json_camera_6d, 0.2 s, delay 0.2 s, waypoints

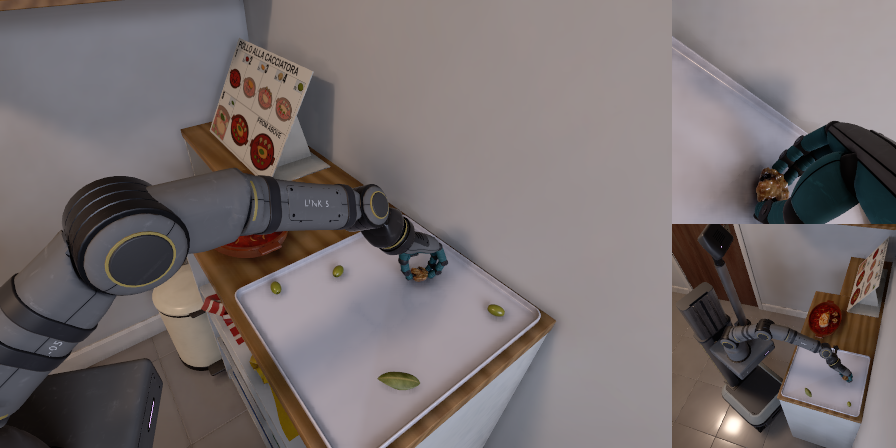R 156 89 695, 9 76 64, 97 -22 12, 26, tips 13 19 105, 18 59 105, 4 58 105. Base. Camera 524, -1 -78 -62
{"arm": {"position": [0.156, 0.089, 0.695], "rotation": [-0.234, -0.607, 0.760, 0.968, -0.221, 0.122], "gripper": 0.026, "thumb": [0.013, 0.019, 0.105], "index": [0.018, 0.059, 0.105], "middle": [0.004, 0.058, 0.105]}, "base": [0.000, 0.000, 0.000]}

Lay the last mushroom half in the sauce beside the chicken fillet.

{"arm": {"position": [0.135, 0.044, 0.672], "rotation": [-0.377, -0.577, 0.725, 0.922, -0.309, 0.233], "gripper": 0.024, "thumb": [0.013, 0.021, 0.104], "index": [0.018, 0.057, 0.106], "middle": [0.004, 0.057, 0.105]}, "base": [0.000, 0.000, 0.000]}
